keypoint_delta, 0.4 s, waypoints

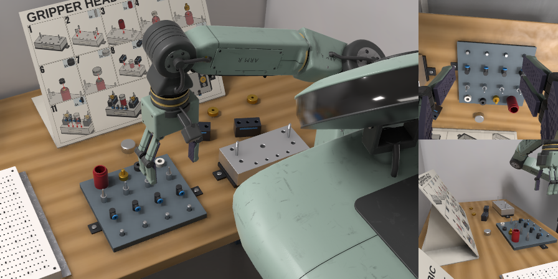R -45 879 882, 0 100 0, -86 0 -52, 79. Base. Camera 1070, 2 68 73, 100 -3 0

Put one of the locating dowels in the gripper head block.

R526582543451499475544499528 B500500500
